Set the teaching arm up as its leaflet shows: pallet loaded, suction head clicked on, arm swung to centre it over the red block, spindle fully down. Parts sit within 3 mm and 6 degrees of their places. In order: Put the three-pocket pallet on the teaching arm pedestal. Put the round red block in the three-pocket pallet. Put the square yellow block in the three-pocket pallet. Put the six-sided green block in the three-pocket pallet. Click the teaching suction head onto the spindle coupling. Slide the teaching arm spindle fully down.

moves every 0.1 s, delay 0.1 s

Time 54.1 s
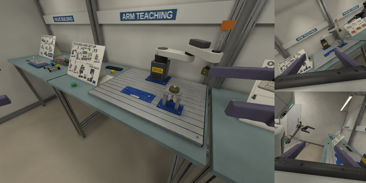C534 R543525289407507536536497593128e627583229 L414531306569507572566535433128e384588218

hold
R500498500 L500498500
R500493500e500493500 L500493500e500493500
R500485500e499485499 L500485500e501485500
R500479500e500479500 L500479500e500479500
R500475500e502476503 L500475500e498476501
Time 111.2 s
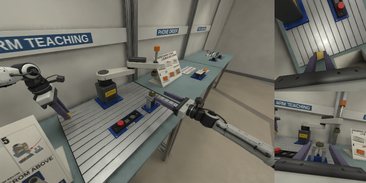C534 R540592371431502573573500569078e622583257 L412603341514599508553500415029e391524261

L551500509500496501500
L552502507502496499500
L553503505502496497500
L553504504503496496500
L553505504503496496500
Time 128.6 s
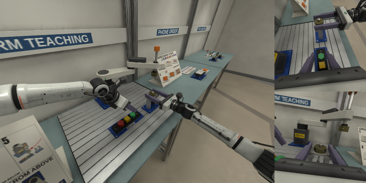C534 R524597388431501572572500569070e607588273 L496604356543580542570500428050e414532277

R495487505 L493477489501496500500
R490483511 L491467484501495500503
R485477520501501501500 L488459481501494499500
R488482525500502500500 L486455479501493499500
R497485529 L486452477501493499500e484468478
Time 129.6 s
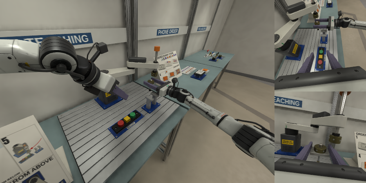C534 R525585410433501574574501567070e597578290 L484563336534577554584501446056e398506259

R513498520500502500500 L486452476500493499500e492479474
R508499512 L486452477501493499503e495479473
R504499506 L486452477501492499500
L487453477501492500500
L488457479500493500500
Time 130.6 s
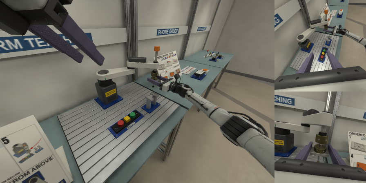C534 R531585420435502576576500565070e590574296 L471520315523574563594500466059e393490237

hold
L500500500
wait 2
R500498500
R499495501
R499493501
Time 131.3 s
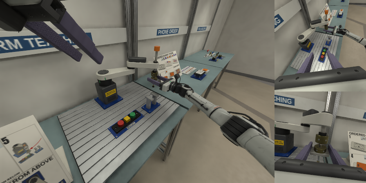C534 R531584420435502576576500565070e590574296 L471519315522574563594500467059e393490236

R499491501
R500491501
R500489500
R500487500
R500486500
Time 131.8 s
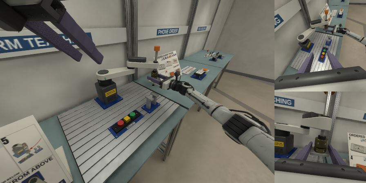C534 R531581420435502576576500565070e591572296 L471519315522575563594500467059e393490236

R500485500
R500484500
hold
hold
L500499497
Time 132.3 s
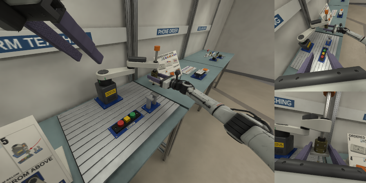C534 R531580420435502576576500565070e592571295 L471519315522575563594500467059e393490236

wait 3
R500490500
R500492500
R500496500
R500499500
R500501500
R500503499
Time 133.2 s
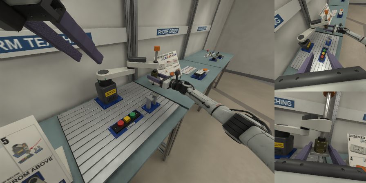C534 R531580420435502576576500565070e591572296 L471519315522574563594500467059e393490236

hold
hold
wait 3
R499503495
R498502489
R494501478
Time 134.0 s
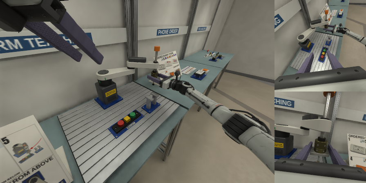C534 R531580420435501576576500565070e592572296 L471519315522574563594500467059e393490236

R490500468
R485499460500499500500
R481498456
R477498454
R476498454
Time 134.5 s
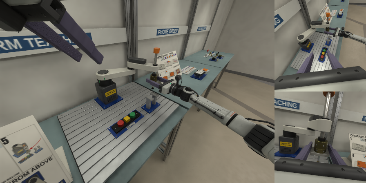C534 R527580404437502577577500563070e605575286 L471519315522575563594500467059e393490236

R475498455
R474498456
R472498457e507502491
R471498457e503504493
R469498458500499500500e500504497
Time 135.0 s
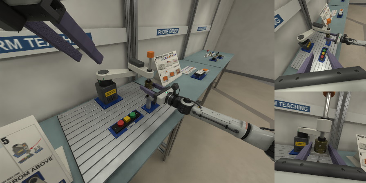C534 R515580382436502577577500564070e613575278 L471519315522575563594500467059e393490236

R468498459e496506500
R466498461e492509502
R464498462
R462498463
R461498466
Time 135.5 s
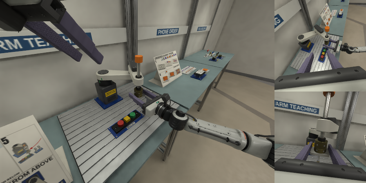C534 R499580362437502578578501563070e610580278 L471519315522575563594500467059e393490236

R463498469
R465498473501499500500
R469498478
R474498482
R481498487
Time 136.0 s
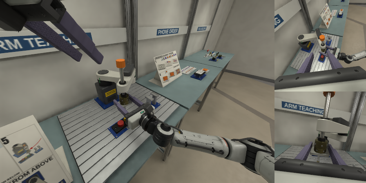C534 R481580348437502578578500563070e597588282 L471519315522575563594500467059e393490236

R487498491
R492498494500499500500
R494498496
hold
hold
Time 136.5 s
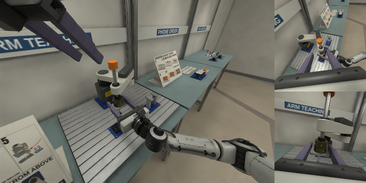C534 R476580345437502578578500563070e592590283 L471519315522574563594500467059e393490236

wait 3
R498498499
R498498500
R498498502
R498498504
R499498505
R500498506
hold
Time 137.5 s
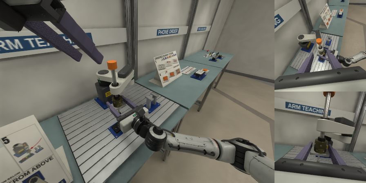C534 R475580345436502577577500564070e592590283 L471519315522574563594500467059e393490237

hold
hold
R500499503500500500510 L501501504
R500500500500500500515 L502501507500500500489
L504502513
R500500500500500500530 L506502518499501501476
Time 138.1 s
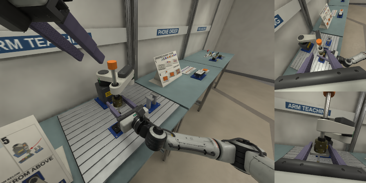C534 R475580345436501577577500564080e592590283 L472519317522574563594500467059e394490237

L508503522e513496514
R501501500500500500503 L508503525500501500482
R502501497499499499500 L509502526500501500500
R505501494498496499505 L509503526499501500488
R510502490497493497500 L509503526
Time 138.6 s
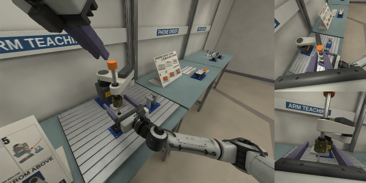C534 R475580344435503576576500565108e593590283 L476521330523576561594500465011e401489246

R515504486496492495500 L508504525500501500491
R519507483493491493500 L507506521
R522509483491490490500 L506509516500500500500
R524511483491491489500 L504514510
R524513484491492488503 L502518505
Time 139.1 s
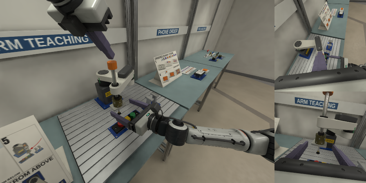C534 R485584336425520563564500577108e608576283 L480525341523577560593500464000e408491254

R523516485490492487500 L500521502
R522518487490493487500 L499525501
R520519490491494488500 L499529501
R517517491493495489500 L499529501e496505501
R512512494495497492500 L499527500
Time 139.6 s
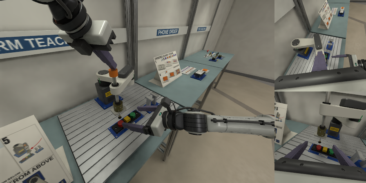C534 R497592329425546548554500584111e620556281 L481536342524576561593500464000e406494256

R507507496496498495500 L499523500
R503504498 L499520500
L499515500
L499511500
L499508500
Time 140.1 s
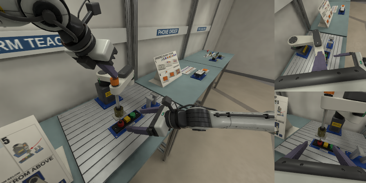C534 R500595327427553544552500585111e622551280 L481544342524576561593500464000e404496257

hold
L499507500
L499504500
L499500500
L498491499
L498482496500500500514
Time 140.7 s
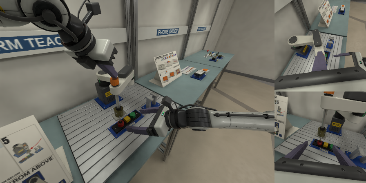C534 R500595327427553544552500585111e622551280 L481544342523576560593500464000e404496257

L496476487
L494475479501499500537
L490478470501498500500
L488482464501498500540
L488485464501497500520e485492473
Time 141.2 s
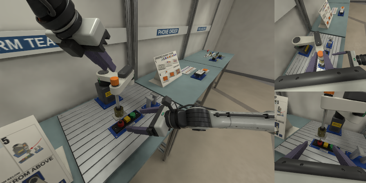C534 R500595327427553544552500585111e622551280 L478533333523575562594500465034e401493250

L490488468501498500507e488493475
L493492477500499500500
L496496486
hold
L499500499500499500500
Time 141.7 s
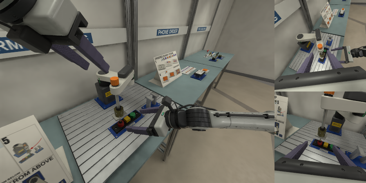C534 R500595327427553544552500585111e622551280 L473527318521574564595500468060e394490239

hold
L500500500
hold
hold
hold
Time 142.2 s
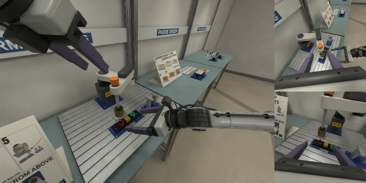C534 R500595327427553544552500585111e622551280 L473527318521574564595500469060e394490238

hold
hold
hold
hold
hold
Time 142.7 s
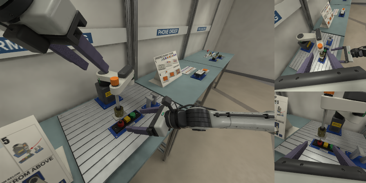C534 R500595327427553544552500585111e622551280 L473527318521574564595500469060e394490238

done
